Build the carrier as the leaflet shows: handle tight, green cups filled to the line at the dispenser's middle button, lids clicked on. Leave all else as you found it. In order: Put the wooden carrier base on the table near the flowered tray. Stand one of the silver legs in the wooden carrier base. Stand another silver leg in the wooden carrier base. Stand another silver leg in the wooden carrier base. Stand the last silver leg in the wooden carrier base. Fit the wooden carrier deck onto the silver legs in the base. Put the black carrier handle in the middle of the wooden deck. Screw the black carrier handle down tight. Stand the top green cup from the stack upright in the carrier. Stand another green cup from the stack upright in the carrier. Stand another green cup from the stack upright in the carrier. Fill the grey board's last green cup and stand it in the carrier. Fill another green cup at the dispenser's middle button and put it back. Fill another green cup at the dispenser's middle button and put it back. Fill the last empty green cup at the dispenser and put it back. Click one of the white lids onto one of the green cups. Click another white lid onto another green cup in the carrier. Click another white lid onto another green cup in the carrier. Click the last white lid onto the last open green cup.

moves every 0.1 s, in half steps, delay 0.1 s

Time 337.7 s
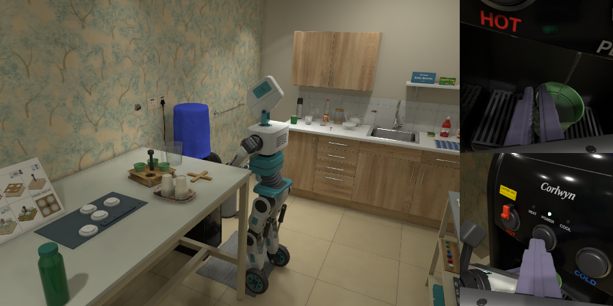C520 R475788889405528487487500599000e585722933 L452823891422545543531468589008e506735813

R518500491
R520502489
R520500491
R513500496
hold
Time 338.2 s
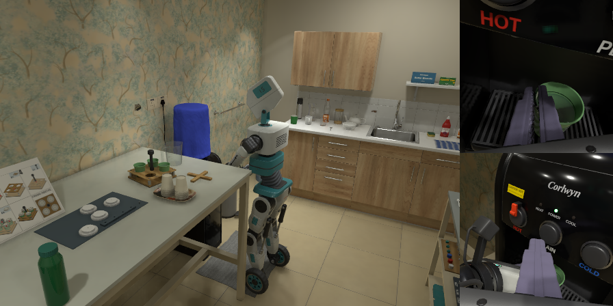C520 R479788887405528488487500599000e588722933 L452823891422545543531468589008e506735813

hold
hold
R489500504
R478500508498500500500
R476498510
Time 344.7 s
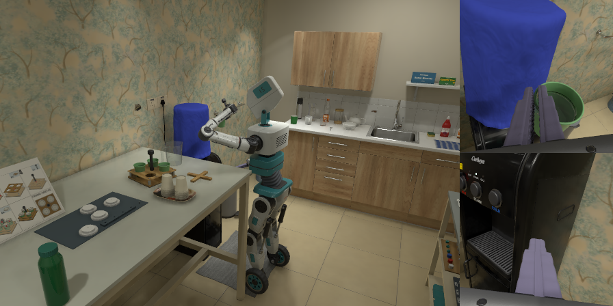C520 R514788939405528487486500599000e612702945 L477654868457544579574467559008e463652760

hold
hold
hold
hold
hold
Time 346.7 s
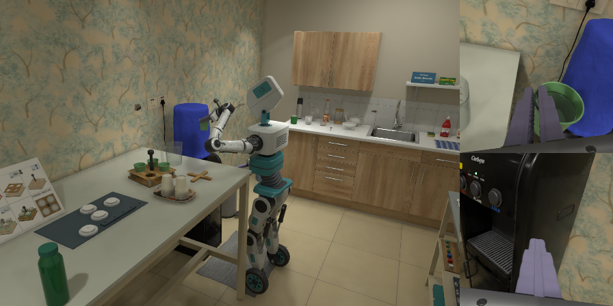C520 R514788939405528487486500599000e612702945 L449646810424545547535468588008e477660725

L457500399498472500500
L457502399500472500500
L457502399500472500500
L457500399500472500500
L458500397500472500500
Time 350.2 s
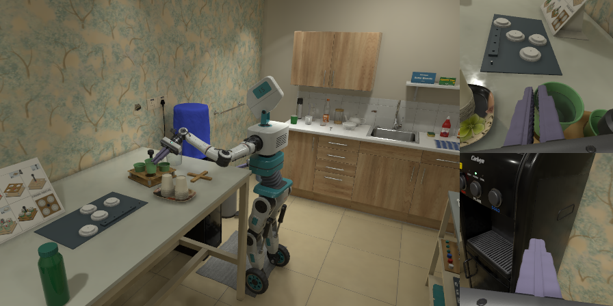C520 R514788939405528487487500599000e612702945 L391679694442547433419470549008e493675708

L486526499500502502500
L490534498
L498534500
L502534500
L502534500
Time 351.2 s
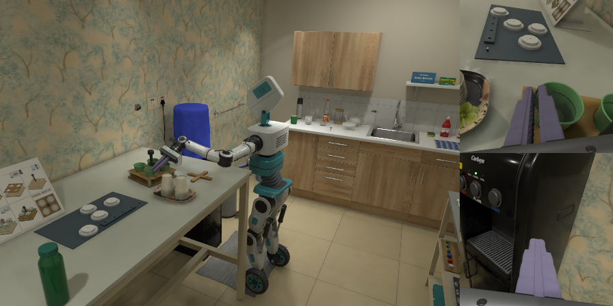C520 R514788939405528487487500599000e612702945 L389692694441546433419469550011e495676706

hold
hold
hold
hold
hold
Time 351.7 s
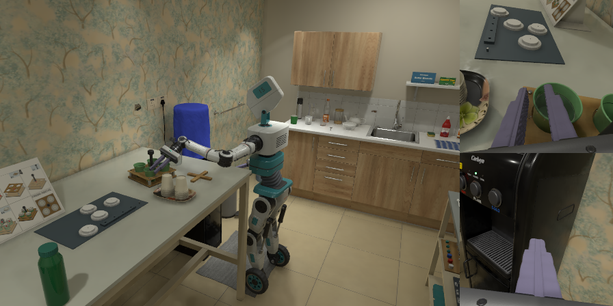C520 R514788939405528487487500599000e612702945 L389692694441546433419469550024e495676706

hold
hold
L508482503
L513464508500502500500
L499464514502514500500
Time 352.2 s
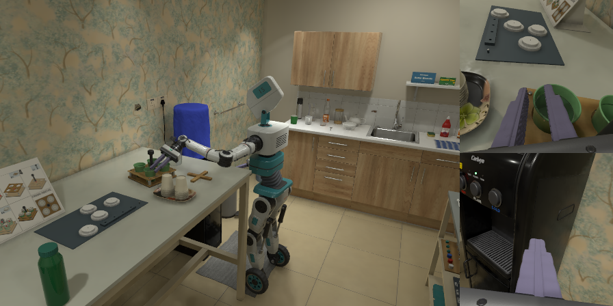C520 R514788939405528487487500599000e612702945 L390689695441546434419469550024e495675706

Re498500500 L479474516502528500500e520508489
L460484517500542502500e527510485
L449492521500550502500e529508485
L447498521500554500500e525508488
L447498523502554502500
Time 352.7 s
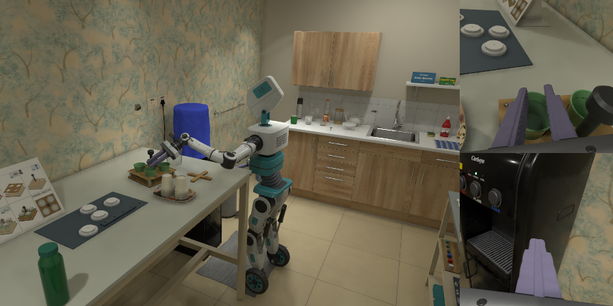C520 R514788939405528487487500599000e612702945 L382684700422546457441468574024e500677703

L447498523502554502500
L449498523500554502500
L451498522500552502500
L458496519502544502500
L475494512502526502500
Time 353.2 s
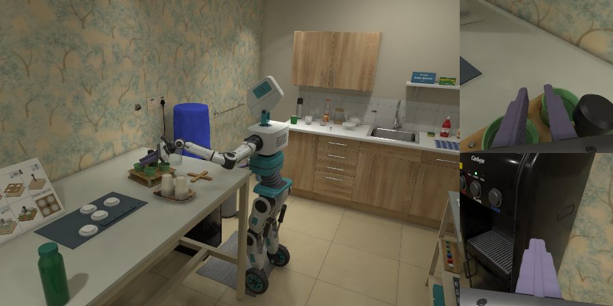C520 R514788939405528487487500599000e612702945 L368683706411545499483468593024e500677703

L493498505500510502500
hold
hold
hold
hold
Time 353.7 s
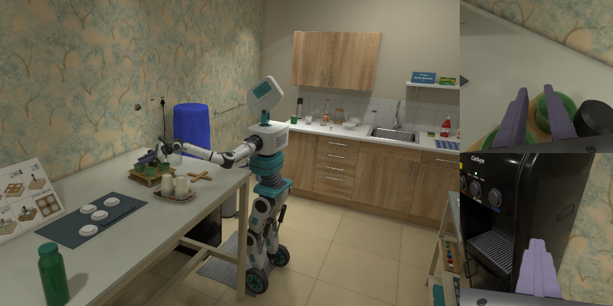C520 R514788939405528487487500599000e612702945 L366683707411544506490467594024e498677705

L491520506
L482540511
L479546513
L482538509
L491520504
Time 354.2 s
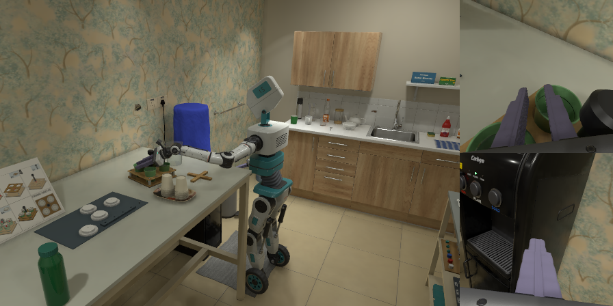C520 R514788939405528487487500599000e612702945 L363691709411544506490467594024e497677705

L498508502
hold
L500506500500500500476
hold
hold
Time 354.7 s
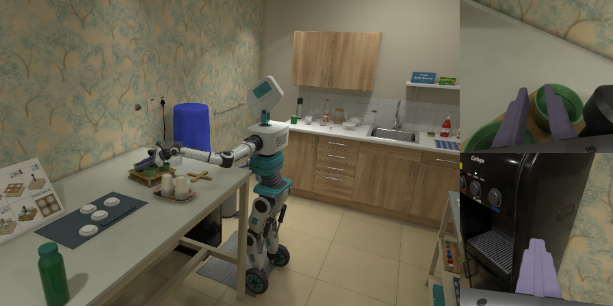C520 R514788939405528487487500599000e612702945 L362692709410544506491467594024e496676706

hold
hold
hold
hold
hold
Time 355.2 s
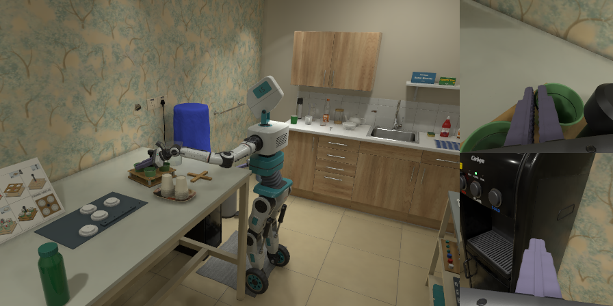C520 R514788939405528487487500599000e612702945 L362692709410544506490467594007e497676706

hold
hold
hold
hold
hold
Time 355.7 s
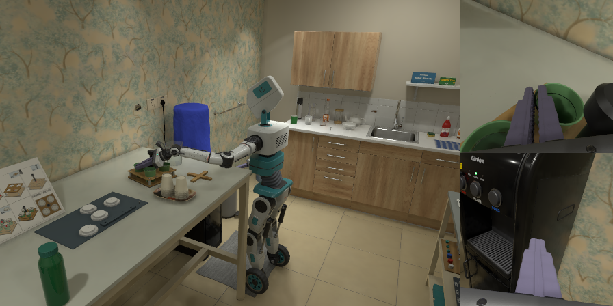C520 R514788939405528487487500599000e612702945 L362692709410544506491467594007e497676706

hold
L500470500
L498436502
L497408504
L497396504
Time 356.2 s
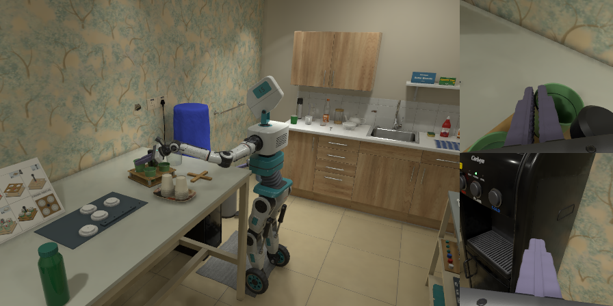C520 R514788939405528487487500599000e612702945 L362683709411544507491467594007e495676707

L495386517
L489382537500500500500
L483388562e441456556
L479398584498502502500e449448558
L482408598498504502500
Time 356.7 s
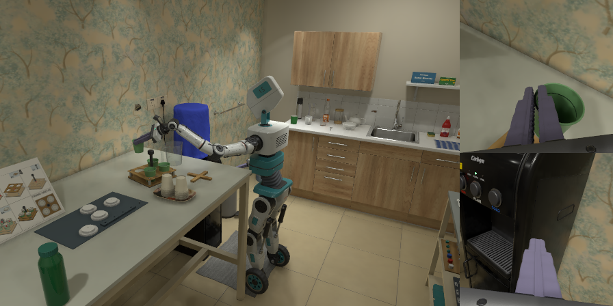C520 R514788939405528487487500599000e612702945 L359653720411545508492467594007e481669718

L494422609500504500500
L517448617500508500500
L541472621500514502500
L562500617500518502500
L575520611502518500500
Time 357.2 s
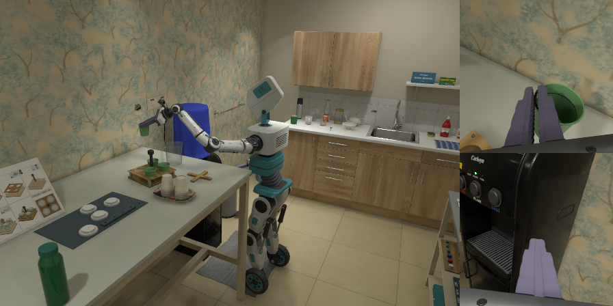C520 R514788939405528487487500599000e612702945 L364638751411544514500468595007e475661727

L584532609502520498500
L586536607501520496500e524518470
L586538607501520496500
L586536607500520498500
L588538608500522498500
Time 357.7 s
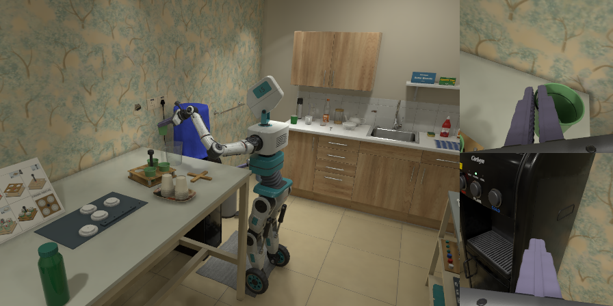C520 R514788939405528487487500599000e612702945 L387646780415544529515468593007e480667719

L588538608500520498500
L588538608500520498500
L588536609500520498500
L586536607501520496500e487488516
L587536605500520498500
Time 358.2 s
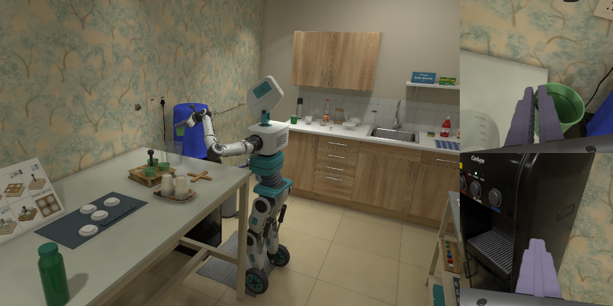C520 R514788939405528487487500599000e612702945 L411655809421544543531467589007e480668719

L589534606500520498500
L588536608498520498500
L586534607498520500500
L587534605500520500500
L587534603500520498500e464478573
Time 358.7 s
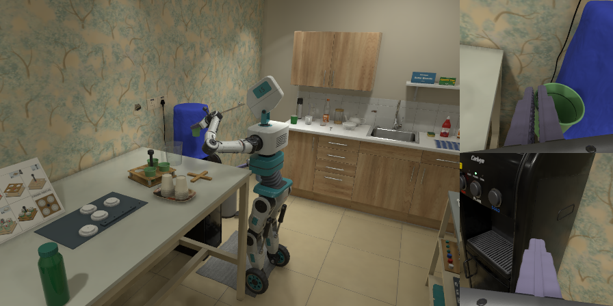C520 R514788939405528487487500599000e612702945 L435665838430545556546468583007e472664730

L587534605500518498500e463476581
L589532606502518500500e467476594
L589534606500520500500e469486602
L589536604500520500500e476488608
L587538601500518500500
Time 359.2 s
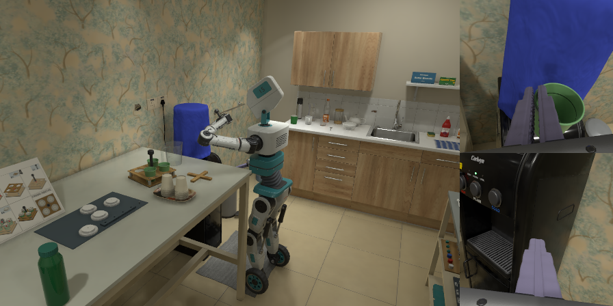C520 R514788939405528487487500599000e612702945 L459674866441545567559468574007e462659754

L584548597500516500500
L581562590500514498500
L577576579502510498500
L571590566502506500500
L560604552
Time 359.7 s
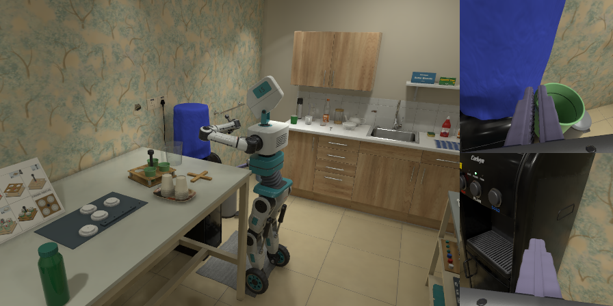C520 R514788939405528487487500599000e612702945 L481691891449545574567467566007e461661786

L552616540500498500500
L544622528500496500500
L541626522500494500500
L535628519500492500500
L530630516500492500500
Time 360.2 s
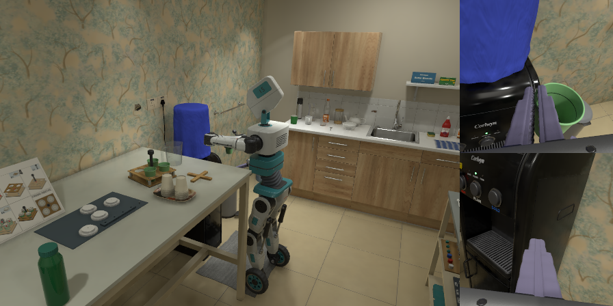C520 R514788939405528487487500599000e612702945 L494723900447544572565467569007e467678809

L521632508500490498500e540580538
R499500496 L513632498500488498500e540576528
R487500473 L500632490498488500500
R471500446 L487632483498486500500
R460500428 L472630473498484500500
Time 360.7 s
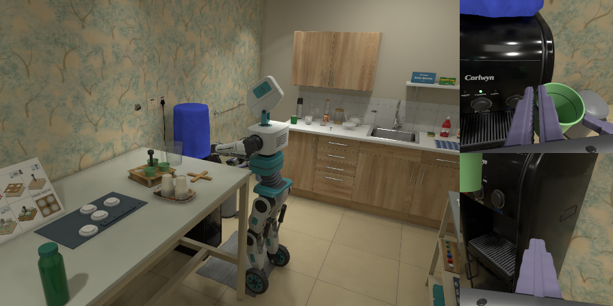C520 R512788936405528487487500599000e612702945 L497760900439544565557467575007e478701819

R456500417 L464628465500482500500
R455500413e475530489 L456624462500482498500
R453498410e470532488 L453622459498482498500
R453498410e468536484 L449620458498480500500
R453500410e465538479 L446616462500482500500e542564471
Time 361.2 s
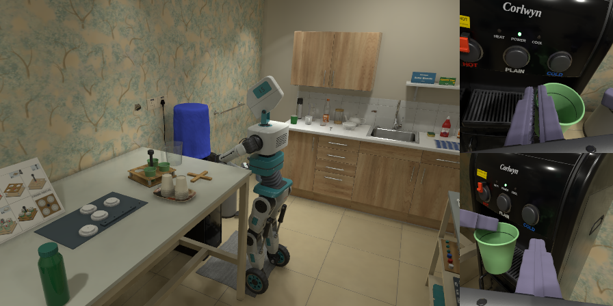C520 R499788913405528487487500599000e606709943 L485794891428544554543467584007e487720814

R455500413e460540476 L438606470500484498500e540556473
R454500418e458538476 L428594481498486498500
R451500432e456532476 L421570500498492498500
R450498448e456526476 L416548515498496498500
R452498463e459520478 L416534523e529512507
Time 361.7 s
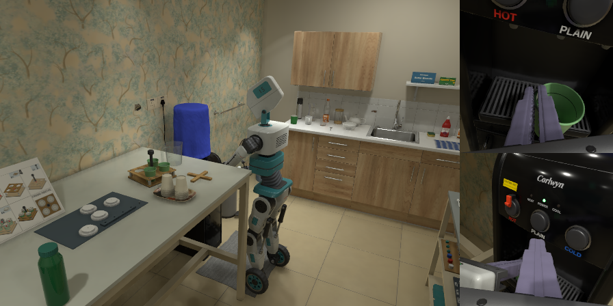C520 R486788891405528487487500599000e595719937 L466819886422544544532468589007e498733810

R460500476500500500500e464514483 L426524525
R475500489 L457512514
L486502508
hold
R500498500
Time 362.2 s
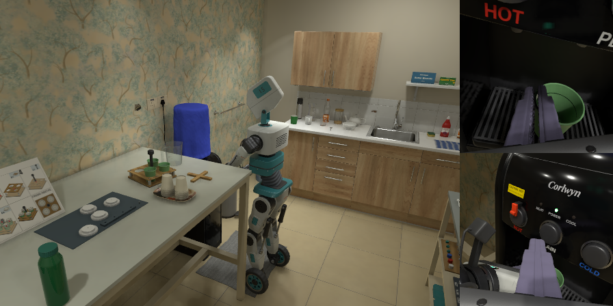C520 R479788887405528487487500599000e588723933 L454823890422545544532468589007e505735813

hold
hold
R491500506
R482500511
R480500509
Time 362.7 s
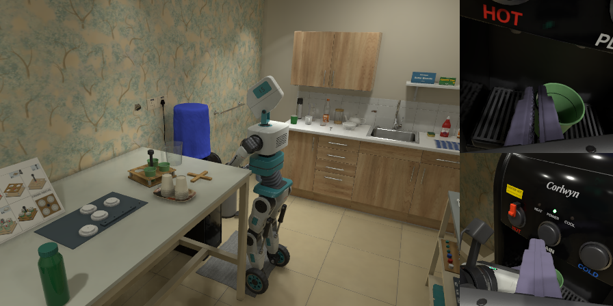C520 R478788888405527487487500599000e588722933 L454823890422545544532468589007e505735813

R482502507
R482500509
R480500511500502500500
R484500507
hold
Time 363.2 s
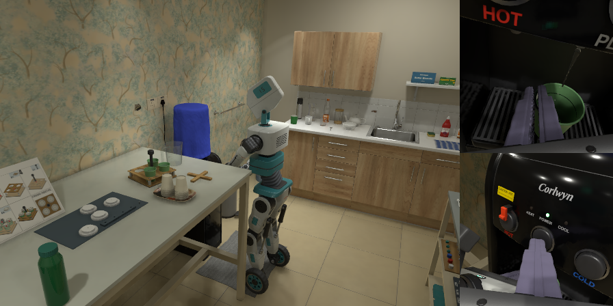C520 R473788890405527488487500599000e585722932 L454823890422545544532468589007e505735813

hold
hold
hold
hold
hold
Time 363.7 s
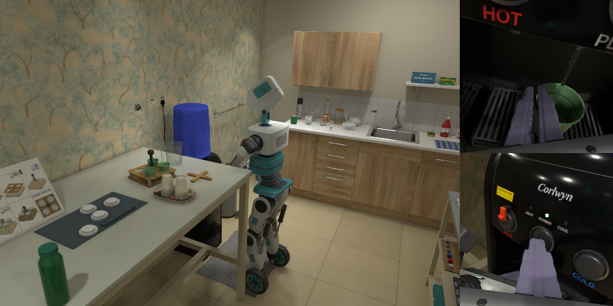C520 R473788890405527488487500599000e585722932 L454823890422545544532468589007e505735813

hold
hold
hold
hold
hold
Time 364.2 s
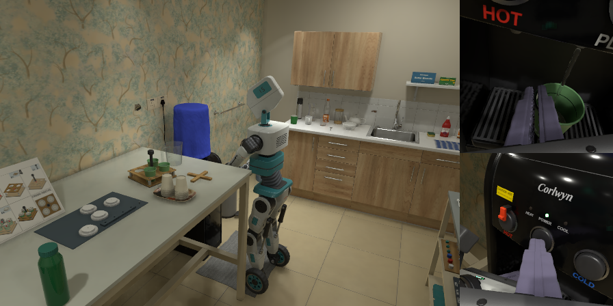C520 R473788890405527488487500599000e585723932 L454823890422545544532468589007e505735813

hold
hold
hold
hold
hold
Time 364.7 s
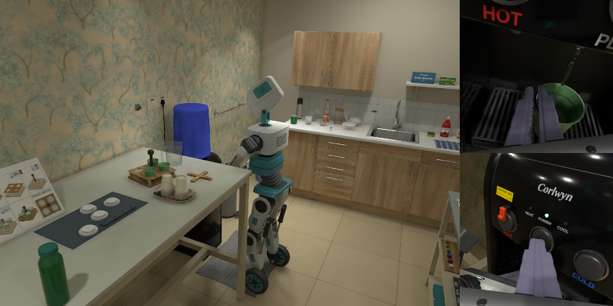C520 R473788890405527488487500599000e585723932 L454823890422545544532468589007e505735813

R495500503
hold
hold
hold
hold
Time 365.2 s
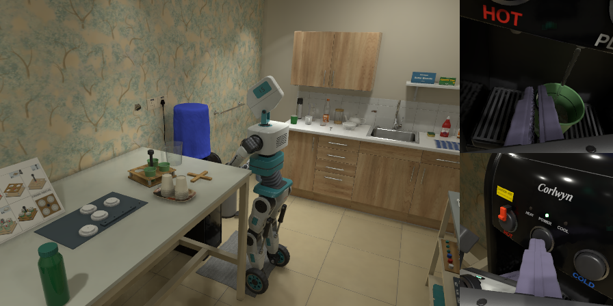C520 R473788890405527488487500599000e585722932 L454823890422545544532468589007e505735813

hold
hold
hold
hold
hold
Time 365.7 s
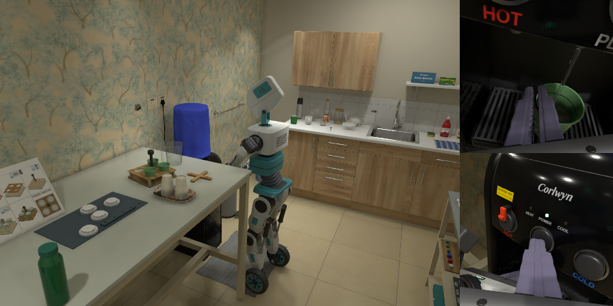C520 R473788890405527488487500599000e585722932 L454823890422545544532468589007e505735813

hold
hold
hold
hold
hold
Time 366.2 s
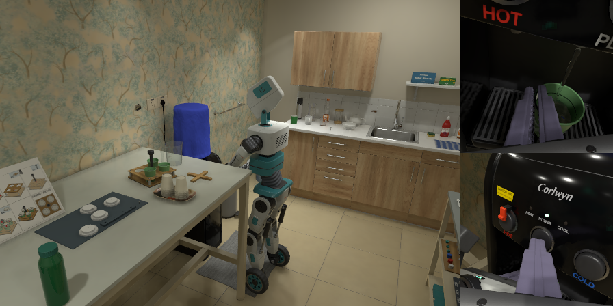C520 R473788890405527488487500599000e585722932 L454823890422545544532468589007e505735813

hold
hold
hold
hold
hold
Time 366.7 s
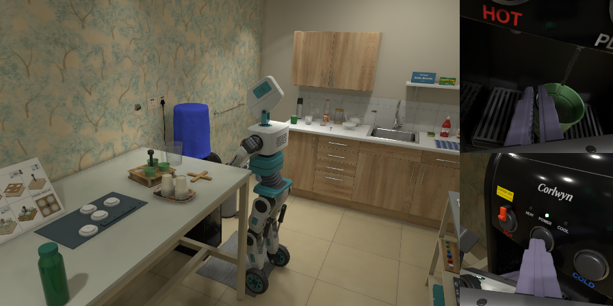C520 R473788890405527488487500599000e585722932 L454823890422545544532468589007e505735813

hold
hold
hold
hold
R495500503
